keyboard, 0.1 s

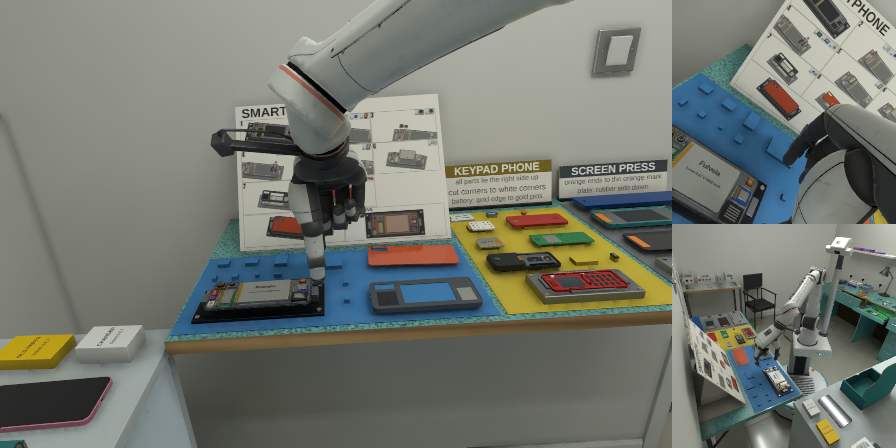R -45 306 604, 0 100 -2, -1 2 100, 55, tips 22 14 176, 21 119 178, 9 62 106, -14 57 94, -30 55 85. Camera 378, -2 39 92, 100 6 0

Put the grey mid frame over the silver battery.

> d22 s4
